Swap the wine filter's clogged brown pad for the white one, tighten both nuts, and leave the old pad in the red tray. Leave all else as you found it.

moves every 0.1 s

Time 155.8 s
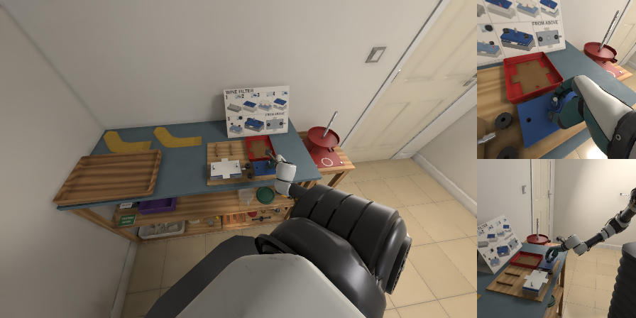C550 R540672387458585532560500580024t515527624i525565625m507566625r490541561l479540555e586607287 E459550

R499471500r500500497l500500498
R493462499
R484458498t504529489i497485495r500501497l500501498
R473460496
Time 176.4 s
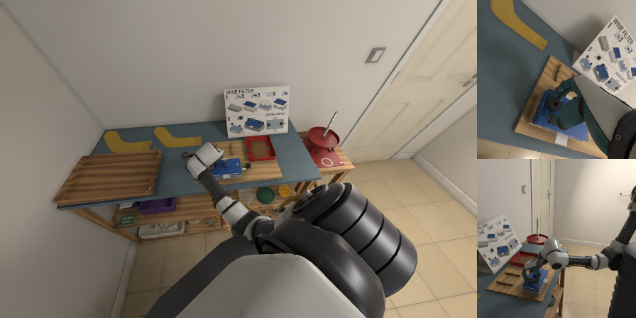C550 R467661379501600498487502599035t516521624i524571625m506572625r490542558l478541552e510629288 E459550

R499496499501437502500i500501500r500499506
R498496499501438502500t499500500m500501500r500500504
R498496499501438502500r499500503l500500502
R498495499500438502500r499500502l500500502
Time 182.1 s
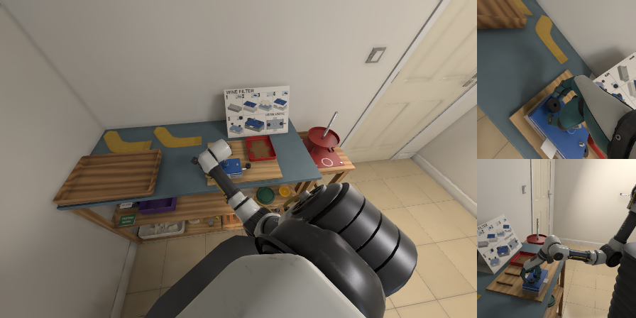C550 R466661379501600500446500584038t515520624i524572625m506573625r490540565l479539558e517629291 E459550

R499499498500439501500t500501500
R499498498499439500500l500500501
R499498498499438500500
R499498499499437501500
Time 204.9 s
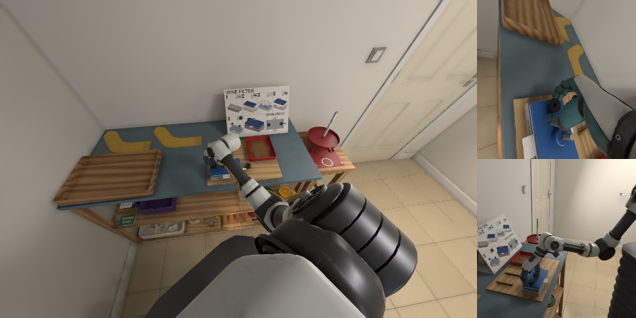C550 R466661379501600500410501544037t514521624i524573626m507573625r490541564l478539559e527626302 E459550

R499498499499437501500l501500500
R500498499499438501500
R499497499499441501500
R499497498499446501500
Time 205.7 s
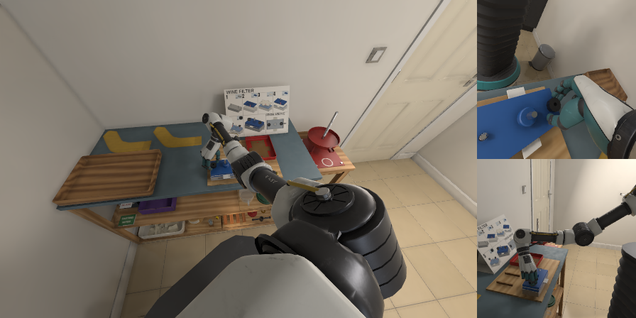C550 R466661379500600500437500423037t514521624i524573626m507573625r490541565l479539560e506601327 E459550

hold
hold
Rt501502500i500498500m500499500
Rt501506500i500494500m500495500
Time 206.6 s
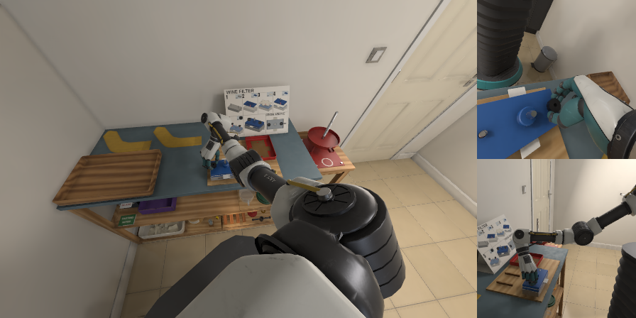C550 R466661379500600500438500422026t515526624i524567625m506567625r490541565l479539559e506601327 E459550

R500498499500509500500t502524492i498488496m500490496r500500497l501500497
R500498498500523500500t503524492i498486496m500489496r500500497l501501497
R500498498501535500500r500500497l501501498
R500498498501544500500l500500498
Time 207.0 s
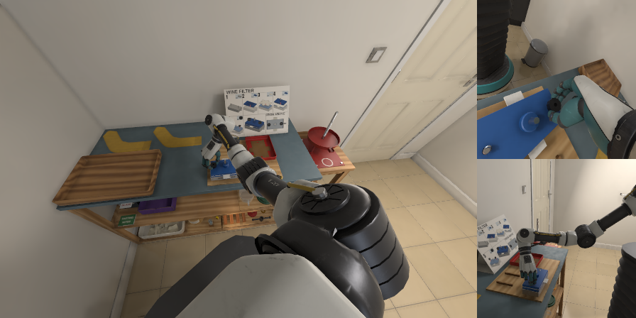C550 R466662378501600500420501439024t515528624i524567625m506566624r490541561l479540555e513608323 E459550

R500498498500552500500t502521493i498488497m500491497r500501497l500500498
R500498498500558500500l500500498
R499498498500561500500t503524492i498487496m500490496r500501497l500501498
R499498498501563500500l500501498
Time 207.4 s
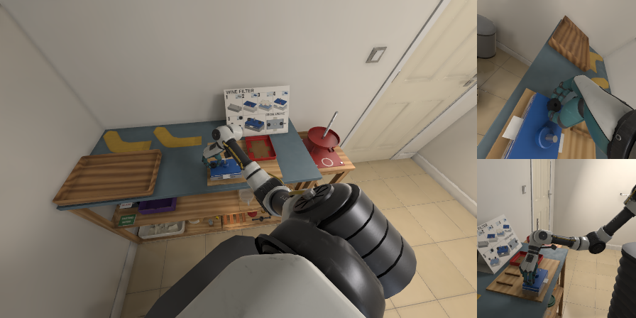C550 R466661378501600499400501506024t514528624i524567625m506566625r490542558l479540553e527621310 E459550

R499498498501563500500t503523492r500501498
R499498498501562500500m499491497l500501499
R499498499501561500500
R499498499501561499500t504522493
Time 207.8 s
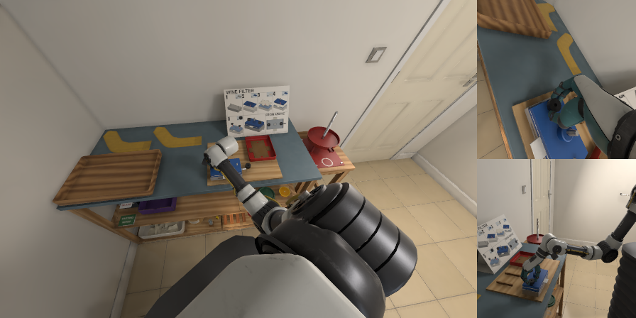C550 R466662378500600499435501576024t514528624i524566625m506566625r490542556l478542551e523629294 E459550

R499498499501563499500
R499498499501563498500
R499498499500564498500
R499498499500564498500
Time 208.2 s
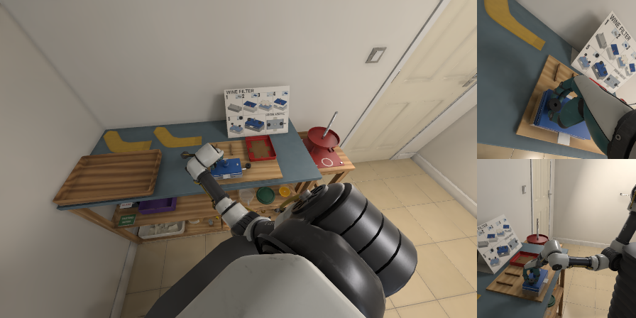C550 R466662379499600499512501599024t515528624i524566625m506566625r490542556l478542551e506628287 E459550

R499498499500563499500
R500498499501557498500
R500497499500537498500
R500497499500516498500
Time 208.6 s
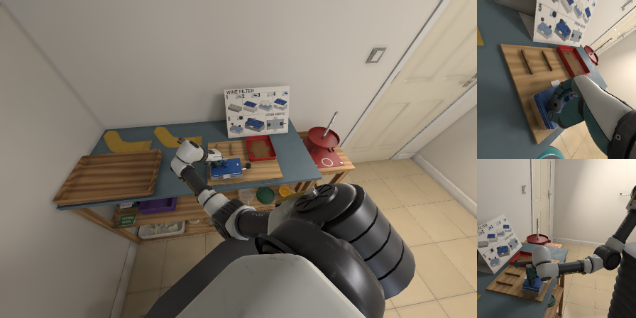C550 R467662379500600501574500568024t515527624i524566625m506566625r490542556l478542551e493620295 E459550

hold
Rt504521493i498489497m500492497r499501500
Rt503519494i498490497m500493497
Rt501509498i499495499m500497499
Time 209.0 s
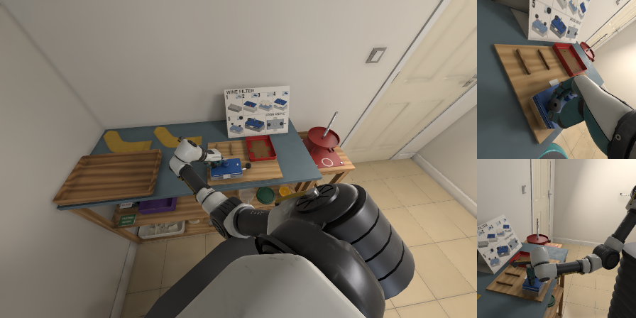C550 R467662379500600500576499565024t515527624i524566625m506566625r490543556l478542551e493619295 E459550

R500498499500499500500t499500500i500501500m500501500r501499500
R500498499500483500500t500498500i500502500m500503500
R500498499499460500500t500496500i500504500m500505500
R501499498499444500500t500495500i500505500m500506500r500499502l500499501
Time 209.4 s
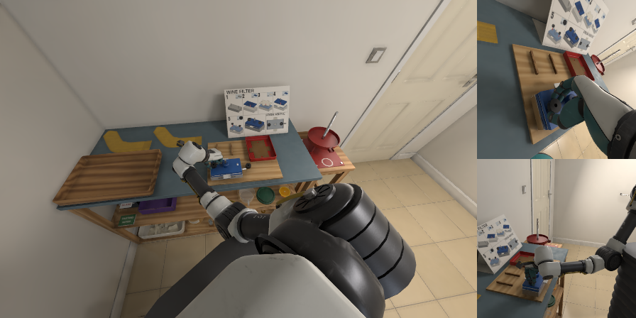C550 R467661379500600499551500586032t515523624i524570625m506570625r491542556l478542551e496622292 E459550

R501498498500437500500m500504500r500498506l501498505
R500498498501437500500t500498500m501501500l500499504
R500498499501436500500l500499503
R499499499500437501500r499500502l500500502
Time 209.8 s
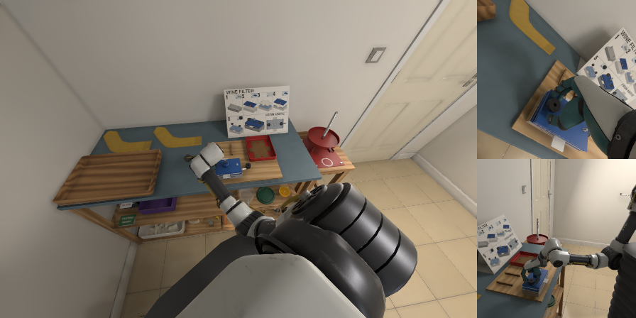C550 R467661379501600500472500596037t515521624i524573625m506572625r491540562l478540556e511629288 E459550

R499499499499438501500r499500502
R499499499499439501500l500500502
R499498499499439501500r500500502
R499497498499438501500r500500502l500500502
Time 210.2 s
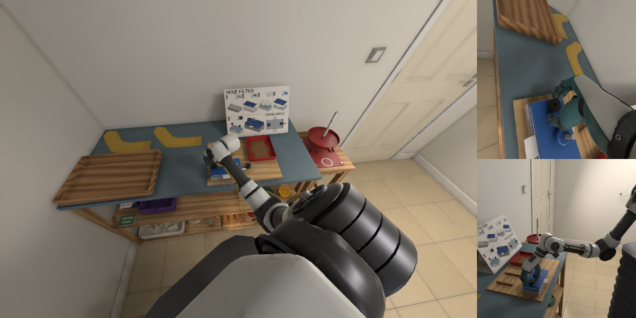C550 R466662379501600500412501548037t515521624i524573625m507572625r490540564l478540558e526627299 E459550

R499498498499437501500r500500502
R499498499499437501500l501500501
R499498499499438501500
R500497499499441501500l501499501
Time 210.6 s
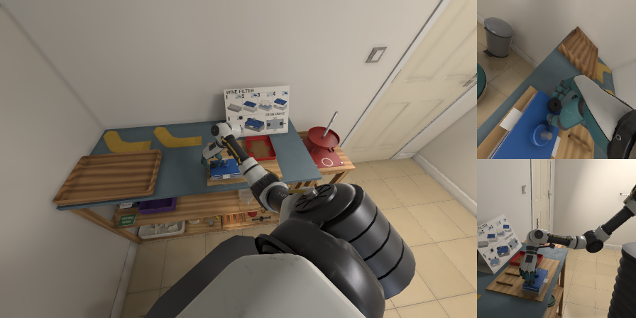C550 R466662379501600501405501469037t515521624i524573625m507572625r490540566l479540559e523617315 E459550

R499497498499448501500
R499497498499454500500
R499497497499464500500
R500496497499478500500
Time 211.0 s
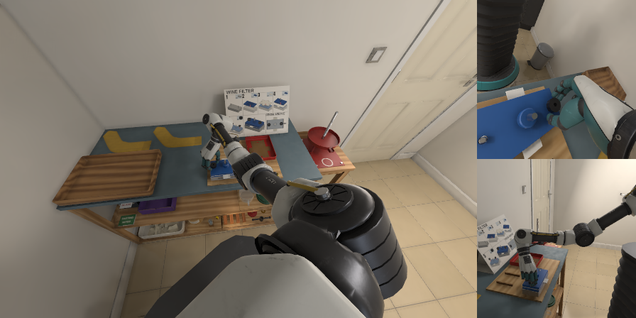C550 R466662378500600500436500423037t515521624i524573625m507572625r490540566l479539560e508603326 E459550

hold
hold
hold
Rt500505500i499495500m500496500
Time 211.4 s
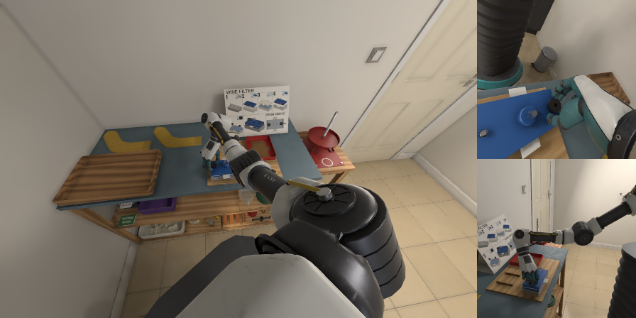C550 R466661378500600500438500421037t515521624i524572625m507572625r490540566l479539560e506601327 E459550

hold
Rt500505500i500495500m500496500
Rt500504500i500496500m500496500
Rt500502499i500499499m500499500
Rt501512497i499495498m500496498r500500498l500501498
Rt502521494i499490497m499492497r500500497l500500497
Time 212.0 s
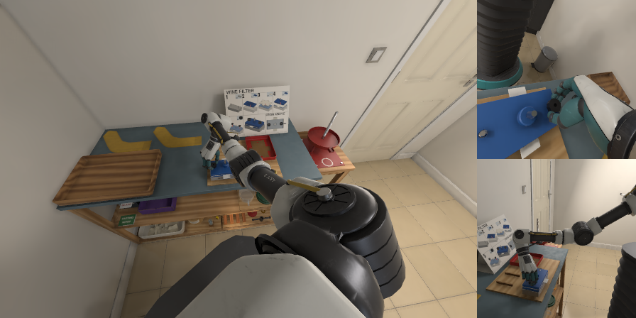C550 R466662378500600500438500421025t515526624i524567625m506567624r490540565l479539559e506601327 E459550

Rt502524492i499488497m499490496r500500497l501500497
R500498498500502500500t502524492m499490496r500500497l501500497
R500498498500514499500i498488497m500490497r500500497
R499498498501529499500r500500497l500500498
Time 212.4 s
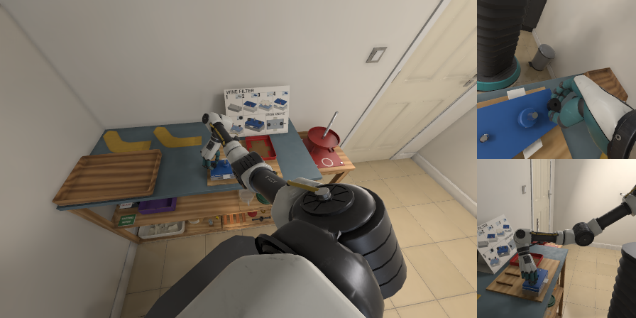C550 R467662378501600500430500428023t514528624i524566625m506566624r490540561l479539555e507602326 E459550

R500498498501540500500r500500497l500500498
R500498498501548501500
R500499498500555501500t504523492m500490496r500501497l500501498
R499499498500560500500
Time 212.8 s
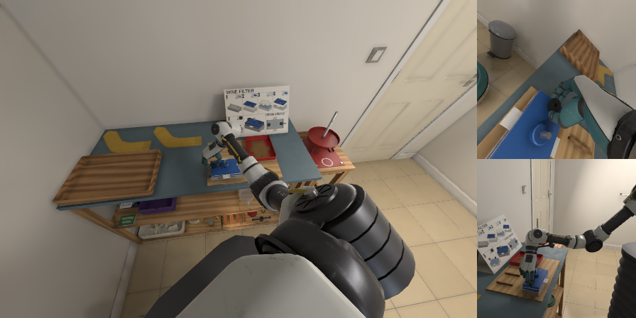C550 R466662378501600500401501485023t514528624i524566625m506566625r490540558l479540553e523616316 E459550

R499499498500562500500
R499499498501563500500t504522493r500501499l500501499
R499499499501562500500
R499499499501561500500
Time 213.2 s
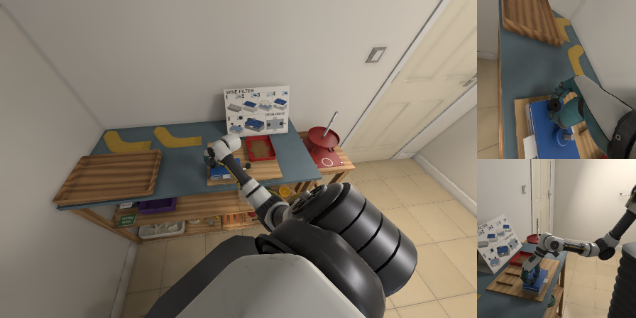C550 R466662379500600499420501561024t514528624i524566625m506566624r490541557l478541552e527626300 E459550

R499499499501561499500t504522493i498489497m499491497r499501499l500501499
R499499499501562499500t503521493
R499499499500563499500r500502499
R499499499500563499500t503520494
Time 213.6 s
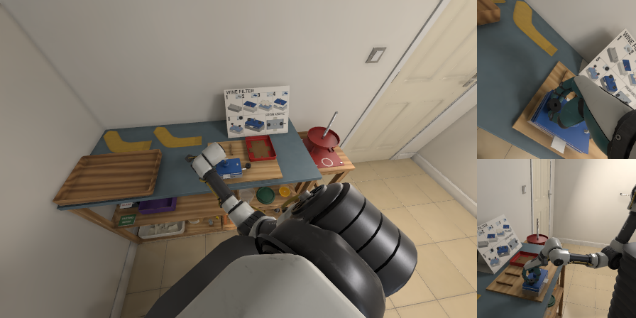C550 R466662379499600499489501599024t514528624i524566625m505566625r490543556l478542551e513629288 E459550

R499499499500564498500r500501500
R499499499500564498500
R500499499500564498500
R500498499500550498500
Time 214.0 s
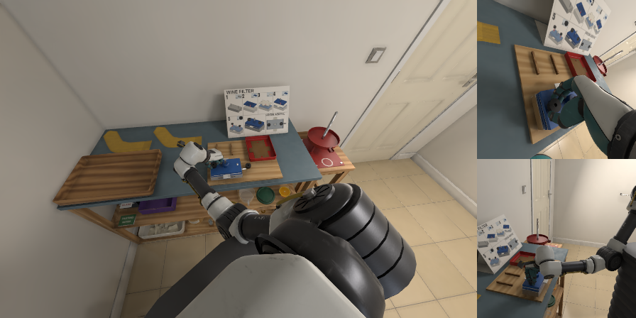C550 R466662379499600500566500575024t514527624i524565625m505566624r490543556l478542551e497623292 E459550

R500498499500528498500
hold
hold
Rt505519494i498491497m501493497
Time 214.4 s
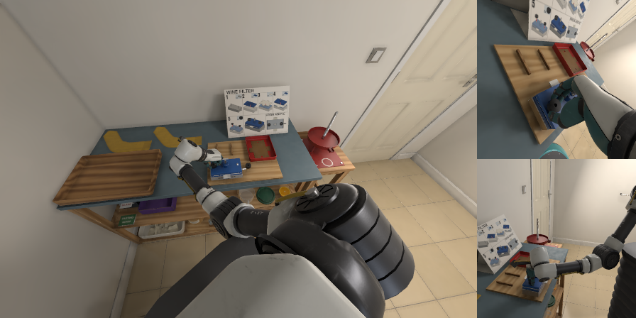C550 R466662379500600501576500565024t514527624i524565625m506566625r490543556l478542551e493619295 E459550

Rt502509498i499496499m500497499
R500498499500496500500t499500500i501500500m499500500
R500498499500478500500t499498500i500502500m499502500
R500499498499459500500t500496500i500504500m500504500
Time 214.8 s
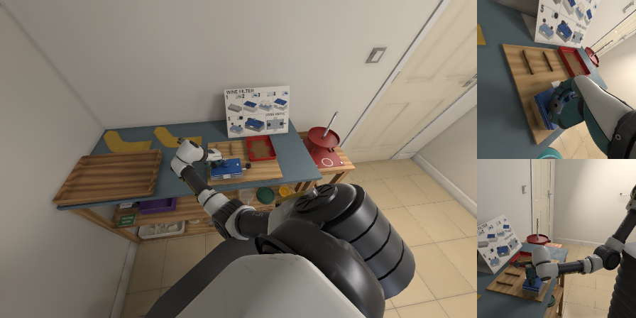C550 R467662379500600500564500577028t514524624i524567625m505568625r490543556l478542551e494620294 E459550

R501499498500447500500t500495500i499506500m501506500r500498502l500499502
R500498498500444500500t501496500i500505500r500499504l500499503
R500498499501444500500t501498500r500497504l501498506
R500498499500444500500r500499505l501499503
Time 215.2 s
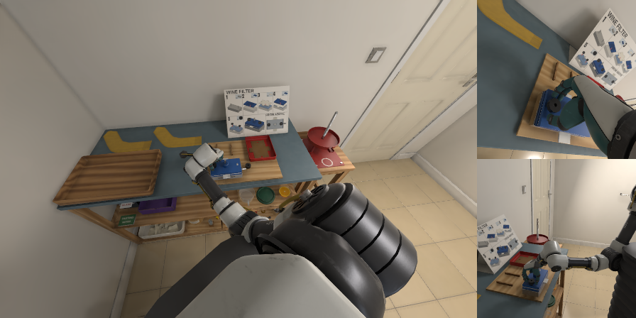C550 R466662379501600500497500600038t514520624i524573625m506573625r490540560l478540555e506628288 E459550

R500498499500443500500t501500500r500500504
R499498499500443501500r500500504l500500502
R499498499500443501500r500500502
R499498499499443501500r500500502
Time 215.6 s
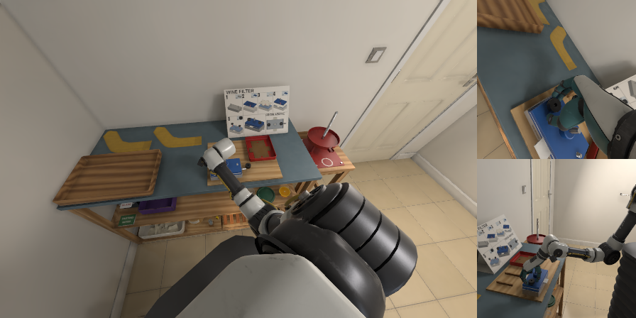C550 R466662379501600500430501572038t515520624i524573625m506573625r490540564l478540557e521629293 E459550

R499497499499443501500r500500502l500500502
R499497499499447501500
R500497499499464501500
Rl501499501
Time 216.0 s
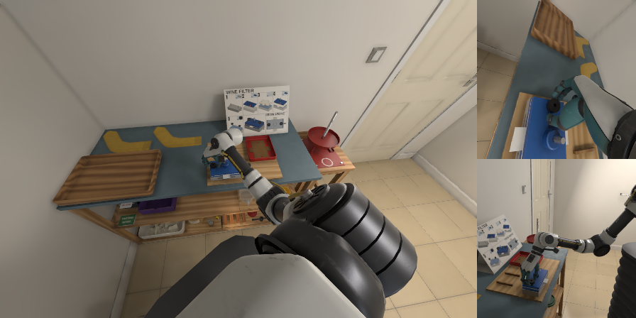C550 R466661378501600501402501521038t515520624i524573625m506573625r490540566l478540559e528623306 E459550

hold
hold
hold
Rt500511500i500489500m500489500
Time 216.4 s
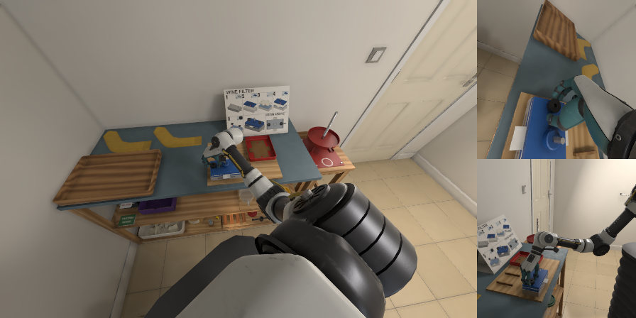C550 R466661379500600500402500520037t515521624i524572625m506573625r490540566l479539560e528623308 E459550

Rt501508499i499496500m500497500r500500499l500500499
Rt500503500i500497500m500498500r500500499l500500499
Rt500506499i499496499m500497499
Rt501520495i499488497m500489497r500500498l500500498
Rt502526491i498486496m500487495r500500497l501500497
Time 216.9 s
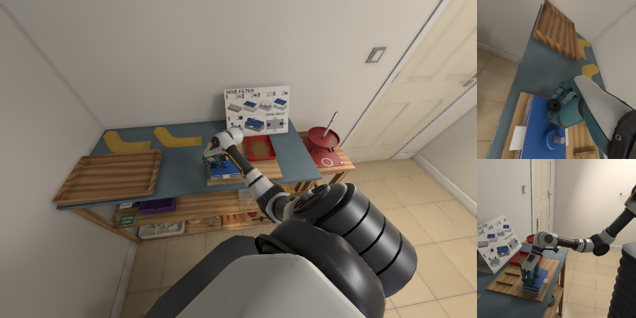C550 R466661379500600500402500520025t515527624i524566625m506567625r490540565l479539558e528623308 E459550

R499499499500510500500m500489496r500500497
R499499499500529500500t502526491i498486496m500488496r500500497l501501498
R499499499501546500500t502528490i498485495m499487495r500500497l500500498
R500499499501554500500t504531488i497484495m499485494r500500497l500500498
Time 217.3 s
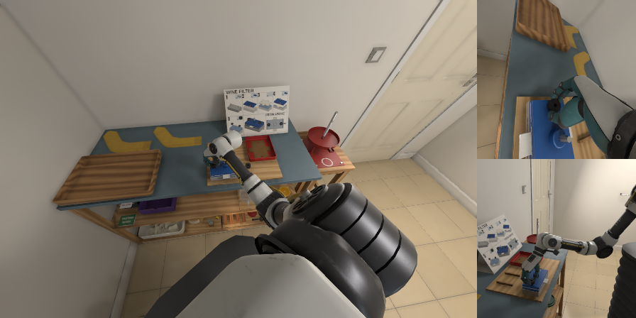C550 R466661379500600499413501549023t514527624i524565625m506566625r490540561l479540555e527626301 E459550

R500499499501555500500t506535485i497483494m499484493r500500497l500500498
R500499500500554500500m500483493r500501497l500501498
R500499500500554499500i497482494l500501498
R500499500500555499500t508534486
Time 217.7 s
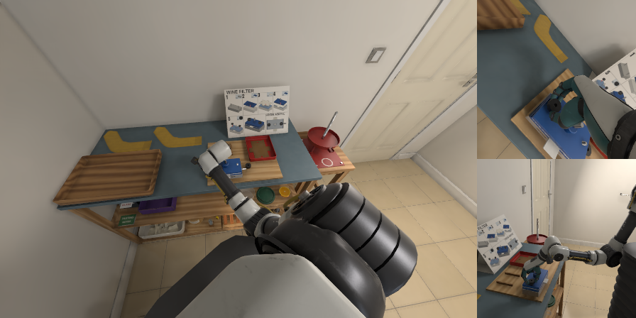C550 R466662379499600499465501594022t511528624i525564625m507566625r490541558l479540552e516629290 E459550

R500499499501555499500t509535485r499501499l500501499
R501499499501555499500
R502499499501544499500t514533487i497486495r500501499l500501499
R502499499500526499500t516531488r500501499
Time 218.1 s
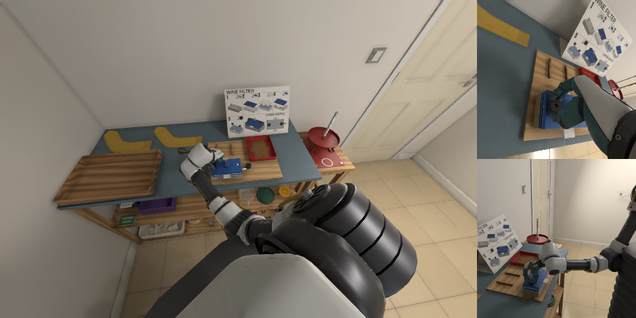C550 R466662379499600500532500595021t506529623i525562625m508567625r490542557l478541551e502626288 E459550

Rt518530489i497488496m497483493
Rt519529489i496489496m497484493r500501499
Rt519528490m498484494
Rt515521494i497492497m500489496
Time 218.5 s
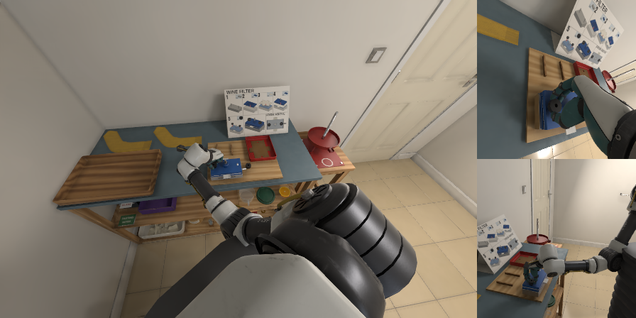C550 R466662379500600500539500592022t508528623i525563625m506567625r490543556l478542551e501625289 E459550

Rt504507499i499497499m500496499
Rt499499500i501500500m500501500
Rt499497500i500503500m500503500
Rt500496500i500505500m500505500
Rt504489500i500512500m500511500r500499502l500499504
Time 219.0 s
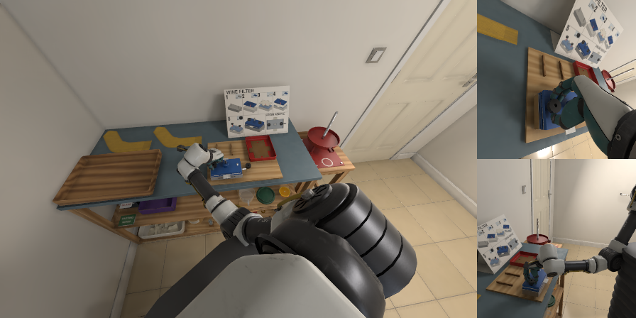C550 R466662379500600500539500592029t507525624i526567625m506570625r490543556l478542551e500625289 E459550

Rt506491500i499511500m500506500r500498506l500499503
Rt506495500i498507500r500499505l501498506
Ri498501500r500497504l500499503
Rt502501501r500498503l500500503
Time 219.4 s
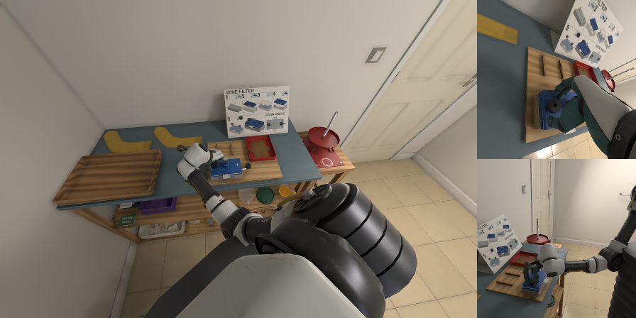C550 R466662379500600500539500592045t513517624i524577625m506577625r490540562l478540556e500625289 E459550

R500495499r500499503l500500502
R501478499
R504462500500499500500t501500500
R511461502500494500500r500501501l501500501
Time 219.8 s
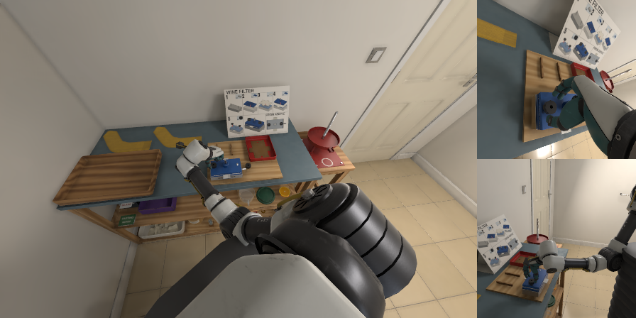C550 R467655379500600500539500592044t514517625i524576625m506576625r490539564l478540558e500625290 E459550

R520475503500489499500r500501501
R528488505500484499500r500501501
R532496506500482500500r500500501l500499501
R534499508500480500500
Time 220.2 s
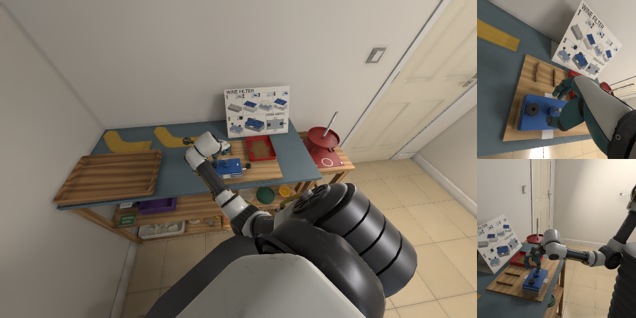C550 R476649381500600500522500598044t515517624i524576625m506576625r490540566l479539559e510627292 E459550

R535500508500480500500
R535499508500480500500
R535499507500480500500
R534499507500480500500
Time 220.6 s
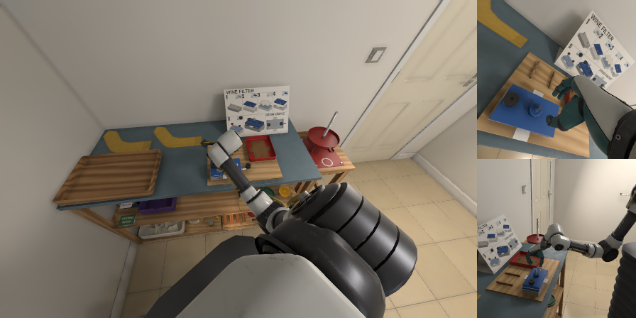C550 R489650385501600500495500600044t515517624i524576625m506576625r490540566l479539560e531628296 E459550

R535500507500480500500
R534500507500481501500
R533502506500481501500
R530508506500483501500
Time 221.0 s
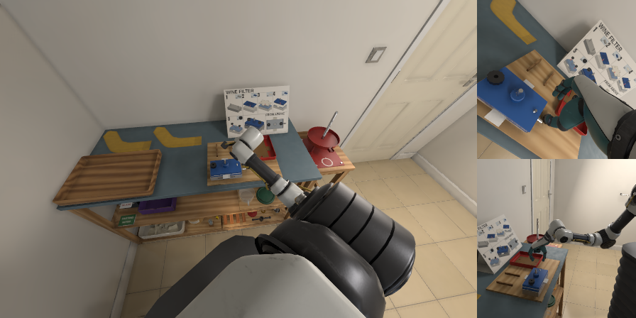C550 R502651388500600500470500595044t515517624i524576625m506576625r490540566l479539560e557621302 E459550

R528517505500486500500
R522532504
R516541502
R509532500500500500500
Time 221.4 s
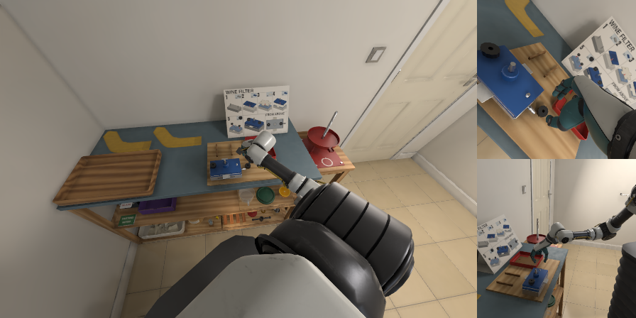C550 R511661389500600500458501591044t515517624i524576625m506576625r490540566l479539560e567615301 E459550

R503514499
hold
hold
hold
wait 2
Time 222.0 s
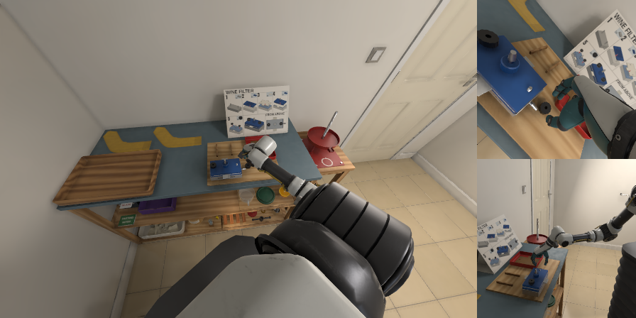C550 R512665389500600500458500591044t515517624i524576625m506576625r490540566l479539560e567616300 E459550

R499499500
R498499501
hold
R499498500
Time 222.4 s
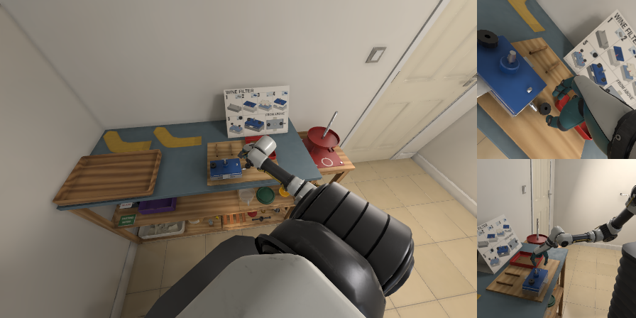C550 R512665390500600500458500591044t515517624i524576625m506576625r490540566l479539560e566617300 E459550

hold
hold
R499509499
R498518499
R498522498
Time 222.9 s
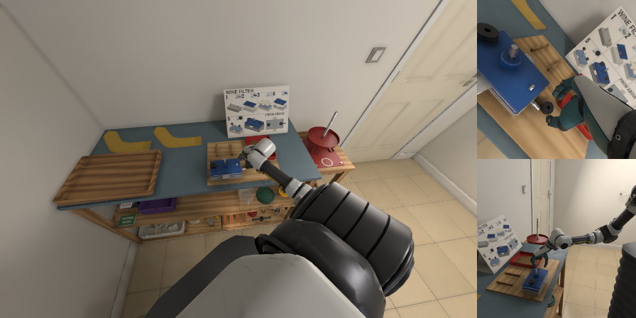C550 R512670390500600500458500591044t515517624i524576625m506576625r490540566l479539560e565618299 E459550

R498518499
R499516499
R499513499
R499508499
